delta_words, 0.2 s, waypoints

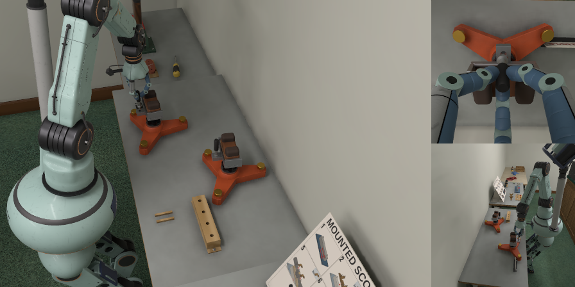R -278 1029 1417, 0 100 1, 22 -1 97, 10, tips 0 -14 146, 11 6 146, -11 6 146. Base. Camera 1237, 1 67 74, 100 -1 0

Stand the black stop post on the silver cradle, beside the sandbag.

R down 10 close 10t501517490i480487486m518488486 B500500500
